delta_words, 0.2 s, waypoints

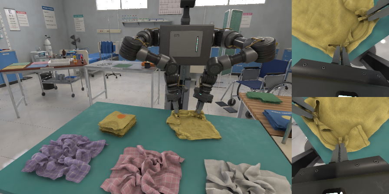R 187 446 889, 20 97 -15, -53 -3 -85, 3. L 315 447 881, -22 97 -12, -41 2 91, 5. Base. Camera 1277, 0 37 93, 100 0 0

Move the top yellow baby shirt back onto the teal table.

R right 1 down 13 away 14 tipaway 0 close 3 L right 1 down 12 away 14 tipaway 0 close 5 B500500500
